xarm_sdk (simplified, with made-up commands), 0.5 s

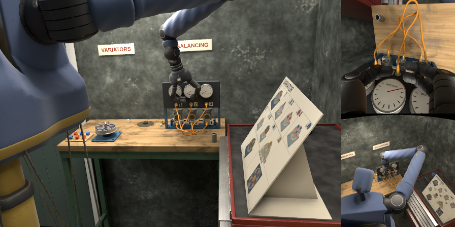R 799 -229 177, 26 -16 -95, -31 92 -24, 23, tips 0 -23 159, 15 22 160, -15 22 160. Base. Camera -548 -873 579, 83 47 -30, 47 -88 -7
arm.set_servo_cartesian([799.5, -229.4, 177.0, -165.7, 11.1, -158.7])
arm.set_gripper_position(127)
arm.move_thumb(0.0, -23.1, 158.9)
arm.move_index(15.2, 21.8, 160.0)
arm.move_middle(-15.2, 22.3, 159.7)
base.move(0.0, 0.0, 0.0)

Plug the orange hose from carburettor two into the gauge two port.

arm.set_servo_cartesian([811.9, -231.3, 148.3, -166.2, 9.0, -158.4])
arm.set_gripper_position(126)
arm.move_thumb(0.0, -23.4, 158.7)
arm.move_index(15.2, 22.2, 160.1)
arm.move_middle(-15.2, 22.3, 159.8)
base.move(-0.1, -0.1, 0.0)
